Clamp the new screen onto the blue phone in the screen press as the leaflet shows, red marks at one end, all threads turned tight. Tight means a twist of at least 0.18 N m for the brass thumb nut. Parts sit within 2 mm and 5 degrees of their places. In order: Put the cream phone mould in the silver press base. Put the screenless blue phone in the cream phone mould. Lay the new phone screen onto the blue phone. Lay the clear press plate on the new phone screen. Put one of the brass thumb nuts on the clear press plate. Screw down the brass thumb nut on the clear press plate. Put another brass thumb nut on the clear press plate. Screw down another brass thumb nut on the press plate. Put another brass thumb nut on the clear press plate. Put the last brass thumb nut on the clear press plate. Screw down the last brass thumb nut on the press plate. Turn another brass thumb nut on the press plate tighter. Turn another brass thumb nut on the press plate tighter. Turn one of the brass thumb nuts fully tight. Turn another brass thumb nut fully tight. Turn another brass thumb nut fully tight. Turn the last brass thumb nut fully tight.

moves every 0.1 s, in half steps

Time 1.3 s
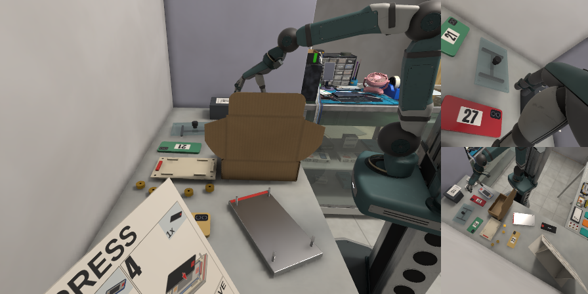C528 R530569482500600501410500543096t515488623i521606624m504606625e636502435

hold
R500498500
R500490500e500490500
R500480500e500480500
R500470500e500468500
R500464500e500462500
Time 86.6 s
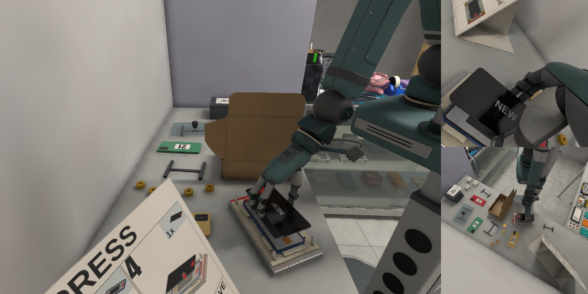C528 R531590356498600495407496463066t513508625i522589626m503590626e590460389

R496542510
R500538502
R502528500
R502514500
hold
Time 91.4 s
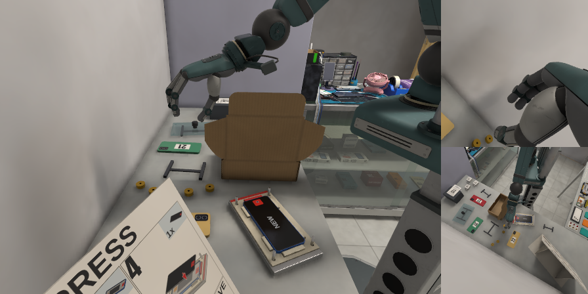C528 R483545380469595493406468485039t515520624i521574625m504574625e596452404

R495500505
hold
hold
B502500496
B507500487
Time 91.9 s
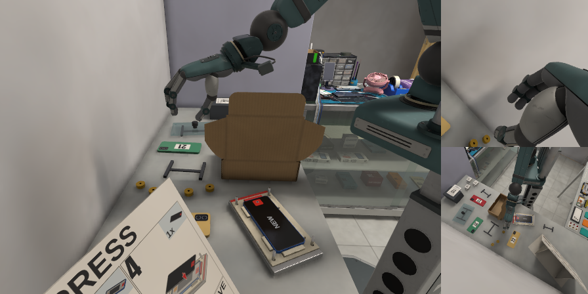C528 R482545382468595494407468485039t515520624i521574625m504574625e595453405

R500500502 B515500474
R499500506 B523499460
R499500506 B530499447
R500500504 B536498437
R500500502 B541497430
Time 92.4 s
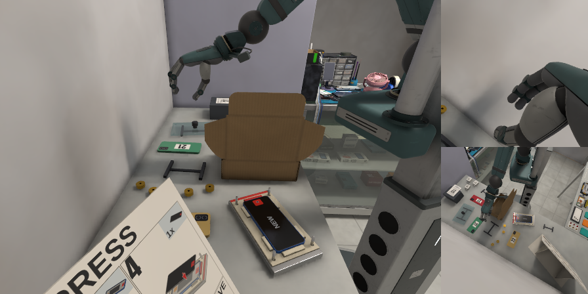C528 R477545425468595500405468502039t515520624i521574625m504574625e592453424

B544497424
B545497424
R502498500 B544497424
B543497426
B540497431
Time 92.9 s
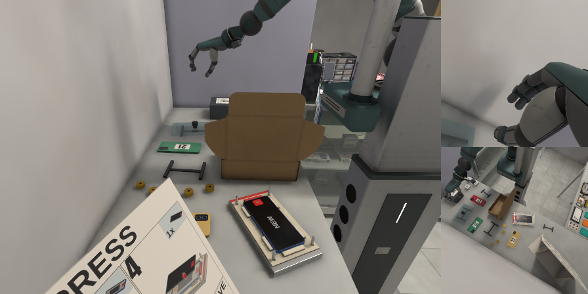C528 R482546487469595508409468526039t515520624i521574625m504574625e595453460

B535498440
B528498451
R500498496500500500500 B522499464
R500500496 B514499477
B505499491
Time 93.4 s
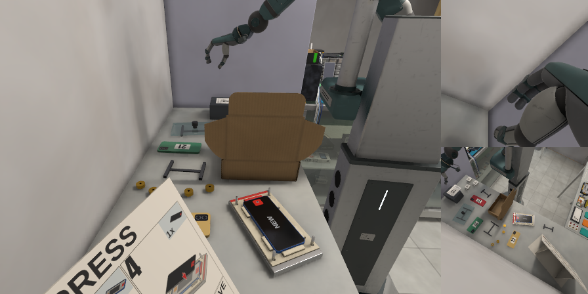C528 R495546527470595512415468541039t515520624i521574625m504574625e601453481

R500500496 B496499496
R499498494 B485499497
B475500493
B465500489
B456500486
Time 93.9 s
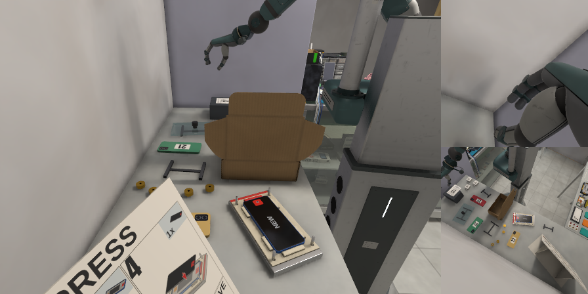C528 R494546517470595513415468542039t515520624i521574625m504574625e600453473

B447500486
B441501484
B435501483
B432501483
B430501484
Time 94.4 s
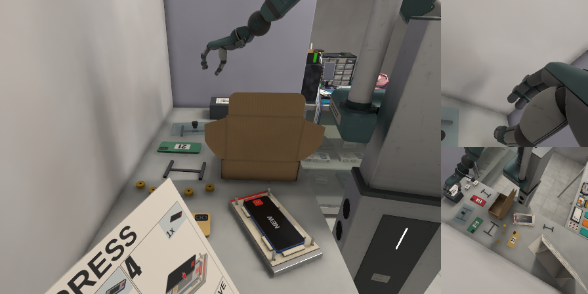C528 R492546495471595514417468546039t515520624i521574625m504574625e595453444

B429501483
B430501483
B433501484
B438501485
B444501487
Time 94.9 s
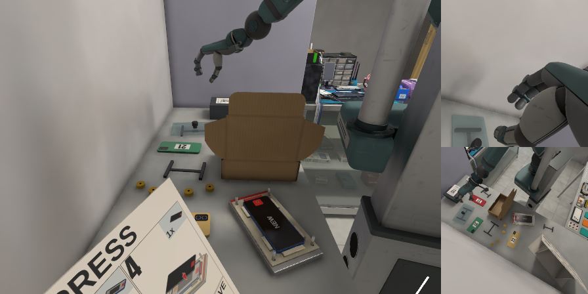C528 R487545466472595516420468551039t515520624i521574625m504574625e588453412

B451501489
B459501491
B468501493
B479500496
B490500500
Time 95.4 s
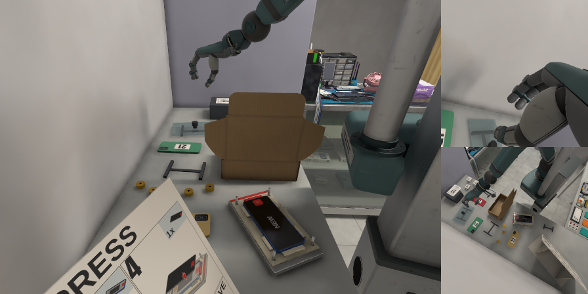C528 R485545453472595517422468553039t515520624i521574625m504574625e584453394

hold
hold
hold
hold
R496500522502502503500 B500500500
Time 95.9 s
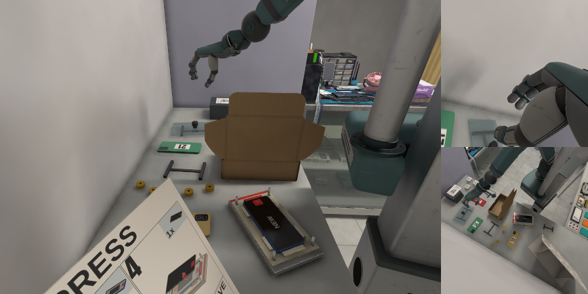C528 R485545454472595517422467553039t515520624i521574625m504574625e583453394

R493500551504506507500
R490502574507508507500
R488504590508510509500
R491510598509512510500
R494520595509512510500
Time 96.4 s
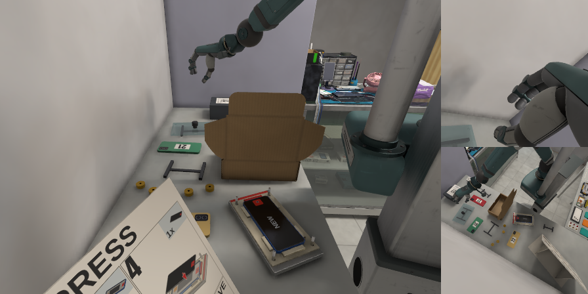C528 R482547475467591526429458557039t515520624i521574625m504574625e579459402

R499544573508508509500
R501570545506504506500
R503590522504502502500
R501596509
R501588502
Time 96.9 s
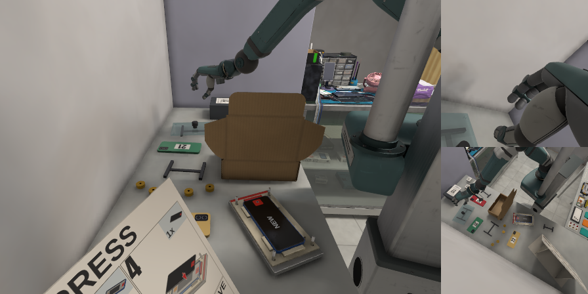C528 R481567484465589530432454558039t515520624i521574625m504574625e571472412

R502574499
R502554499
R502536499
R500516500
R502506499
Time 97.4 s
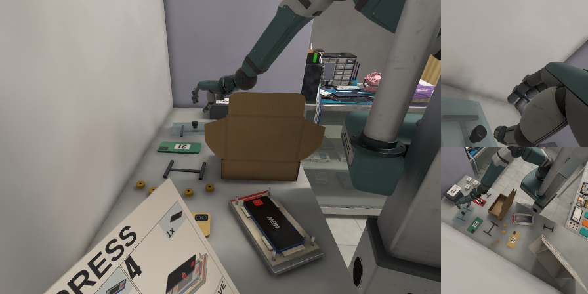C528 R481577484465589530432454558039t515520624i521574625m504574625e567479415

hold
hold
hold
hold
R495506503494500494500
R490514509489500488500
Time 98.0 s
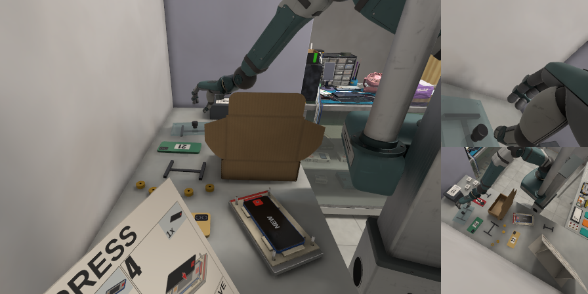C528 R481578484466590529432456558039t515520624i521574625m504574625e567480415

R487520513487500485500
R486522514486500483500
R484522516485500481500
R484524516482500481500
R484524516483500482500
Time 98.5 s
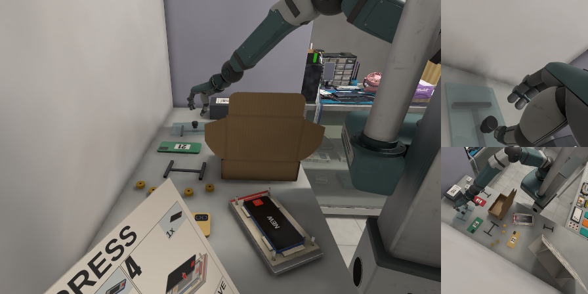C528 R477585488483598514426478564039t515520624i521574625m504574625e564487418

R486526514485500481500
R486528514485500481500
R486530514485500481500
R489538512487500485500
R491546508491500490500
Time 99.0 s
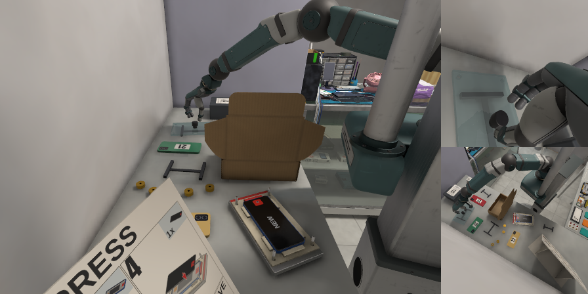C528 R474594491499600501424498565039t515520624i521574625m504574625e560501422

R496542505
R498532501499500498500
R500516500
hold
hold
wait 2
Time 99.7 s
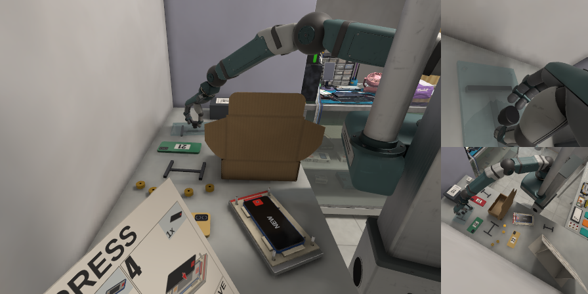C528 R474599491500600500424500565039t515520624i521574625m504574625e559509423

Rt500506500i500495500m500495501
Rt498507501i502496501m499495501
Rt499514498i501491498m500491497
Rt500515497i501491498m500491497
Rt502515497i500491498m500491497
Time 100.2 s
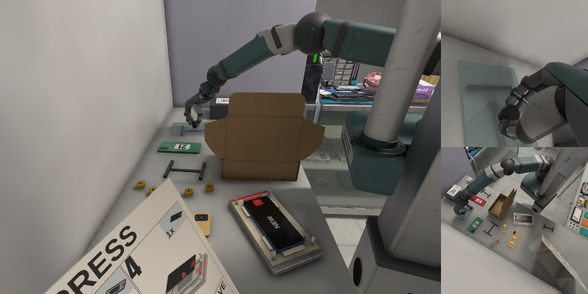C528 R474599491500600500424500565020t514531623i522566624m504566624e559509423

Rt502514497i499491498m500492497
Ri499491497m501492496
Rt501514496
Rt501515496
Ri499493498m500493497
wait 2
R500472500
R500442500
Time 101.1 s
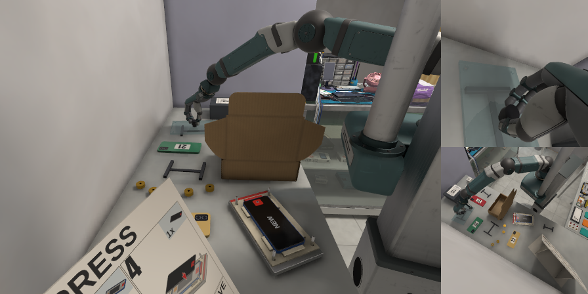C528 R474596491500600500424500565017t514532624i523564624m504564623e559508423

R500410500
R502394499
R500384500
R500386500
R500386500
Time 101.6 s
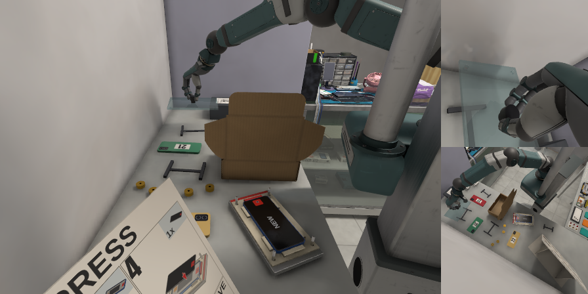C528 R474569491500600500424500565017t514532624i523564624m504564623e562493420

R500386500
R502388499
R503386501
R503388501
R502388499
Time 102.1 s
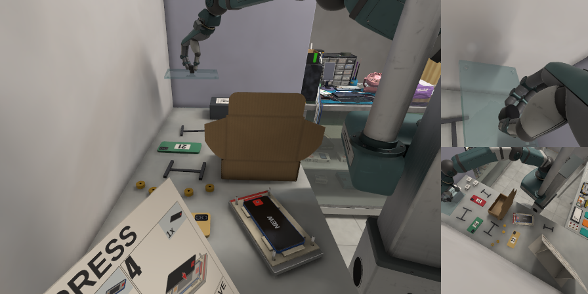C528 R474540491500600500424500565017t514532624i523564624m504564623e565484417

R501392490
R502400474500498500500
R508430440500494500500
R513462409499490498500
R518482391499488498500
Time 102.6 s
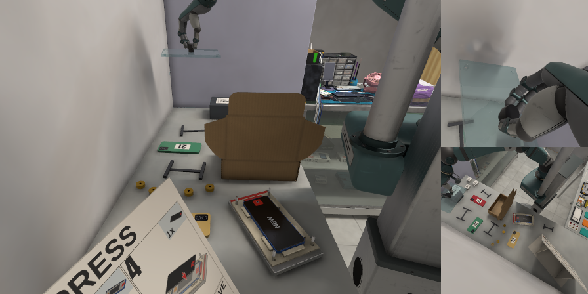C528 R476522477501600500421501561017t514532624i523564624m504564623e570472410

R522492389499488498500
R526498391499488498500
R530498391499488498500
R533498391499488498500
R535498394499488498500
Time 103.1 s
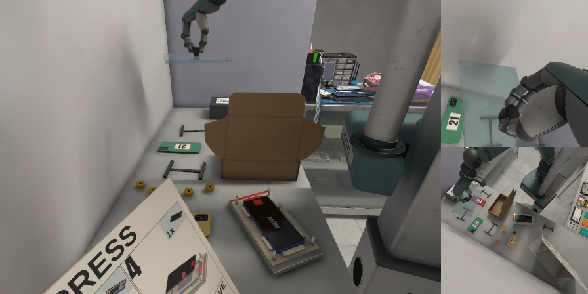C528 R482521452501600500415501553017t514532624i523564624m504564623e582453393

R536498406498490497500
R533498420498490497500
R525498440499492498500
R515498458
R507498478499498498500
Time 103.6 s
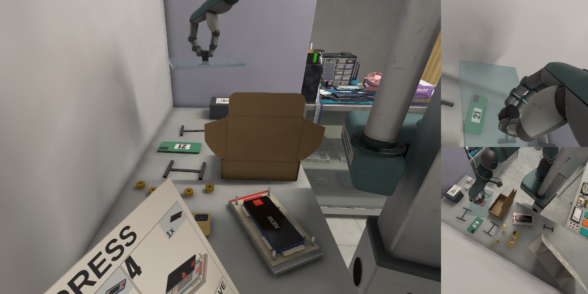C528 R490521433502600499411502546017t514532624i523564624m504564623e592446384

R502498492
hold
hold
B501500500
B509500502
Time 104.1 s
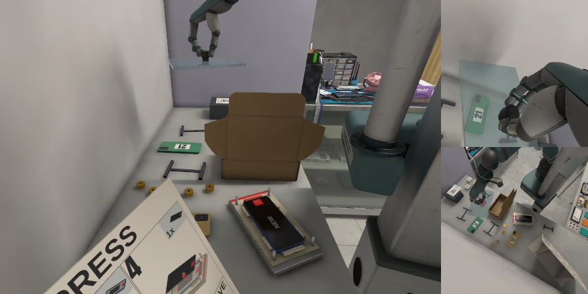C528 R490521432503600499411503546017t514532624i523564624m504564623e592446384

B523500504
B539500508
B550500510
B556501512
B556501512
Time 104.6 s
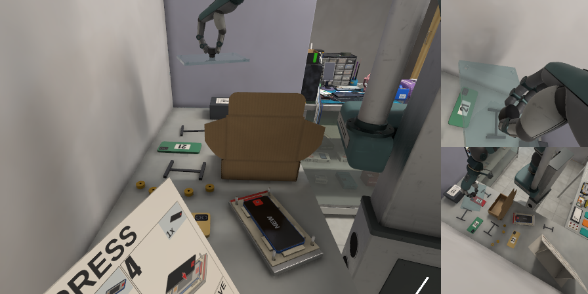C528 R495521450503600499410503543017t514532624i523564624m504564623e598446402

B551501510
B540500506
B524500504
B509500503
B502500506
